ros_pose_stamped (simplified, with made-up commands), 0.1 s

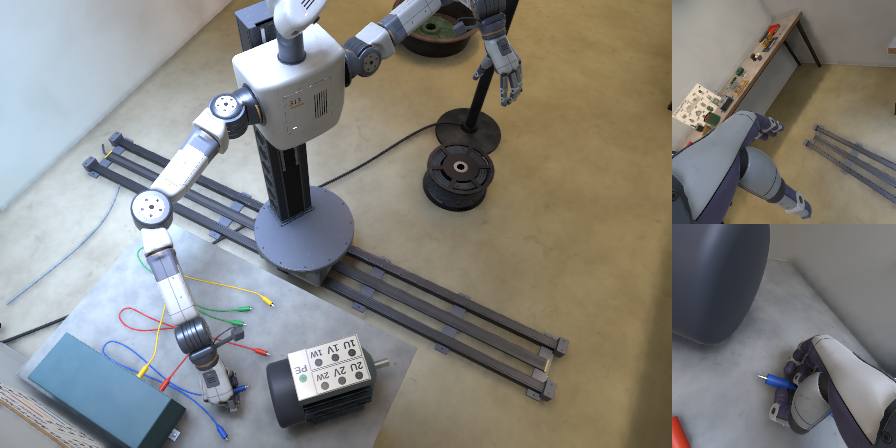R 645 -561 2, 8 21 -97, 93 -36 0, 11, tips 17 29 107, 18 65 108, 6 44 74, -10 40 66, -22 39 60. L 430 401 387, 0 0 -100, -100 0 0, 96, tips 15 12 123, 21 -106 124, 4 -106 125, -13 -107 122, -28 -104 102. Base. Camera 1029 -493 1289, -44 29 -85, 55 83 -1
right_pose: {position: {x: 0.6455, y: -0.5609, z: 0.0022}, orientation: {x: -0.820, y: -0.562, z: -0.094, w: 0.064}}
right_gripper: {position: 0.0107}
right_thumb: {thumb_x: 0.0174, thumb_y: 0.0287, thumb_z: 0.1066}
right_index: {index_x: 0.0176, index_y: 0.0651, index_z: 0.1081}
right_middle: {middle_x: 0.0065, middle_y: 0.0438, middle_z: 0.0738}
right_ring: {ring_x: -0.0102, ring_y: 0.0400, ring_z: 0.0659}
right_little: {little_x: -0.0217, little_y: 0.0387, little_z: 0.0596}
left_pose: {position: {x: 0.4296, y: 0.4012, z: 0.3872}, orientation: {x: 0.707, y: -0.707, z: 0.000, w: 0.000}}
left_gripper: {position: 0.0960}
left_thumb: {thumb_x: 0.0150, thumb_y: 0.0120, thumb_z: 0.1231}
left_index: {index_x: 0.0211, index_y: -0.1056, index_z: 0.1242}
left_middle: {middle_x: 0.0040, middle_y: -0.1062, middle_z: 0.1253}
left_ring: {ring_x: -0.0125, ring_y: -0.1069, ring_z: 0.1215}
left_little: {little_x: -0.0281, little_y: -0.1044, little_z: 0.1022}
base: {forward: 0.0000, left: 0.0000, turn_left: 0.000}

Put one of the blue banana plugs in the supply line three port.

right_pose: {position: {x: 0.6455, y: -0.5607, z: -0.0057}, orientation: {x: -0.819, y: -0.562, z: -0.094, w: 0.063}}
right_gripper: {position: 0.0105}
right_index: {index_x: 0.0174, index_y: 0.0650, index_z: 0.1082}
right_middle: {middle_x: 0.0065, middle_y: 0.0432, middle_z: 0.0737}
right_ring: {ring_x: -0.0103, ring_y: 0.0407, ring_z: 0.0652}
right_little: {little_x: -0.0215, little_y: 0.0387, little_z: 0.0596}
left_pose: {position: {x: 0.4293, y: 0.4010, z: 0.3874}, orientation: {x: 0.707, y: -0.707, z: 0.000, w: 0.000}}
base: {forward: -0.0001, left: 0.0000, turn_left: 0.000}
